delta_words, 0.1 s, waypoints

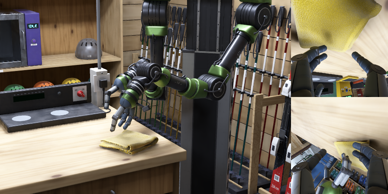R -120 557 1845, -31 78 -55, 69 58 44, 66, tips 0 -42 145, 12 41 146, -12 41 146. L -101 586 1742, -39 92 3, -42 -14 -90, 63, tips 0 40 145, 12 -40 146, -12 -39 146. Camera 1561, 0 26 97, 100 0 0

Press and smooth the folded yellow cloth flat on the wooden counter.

R left 36 up 2 away 13 tipaway 2 cw 8 open 1t500500500i500500500m500501500 L left 57 down 14 near 12 tipaway 11 ccw 5 tipright 6 close 1t500500500i500500500
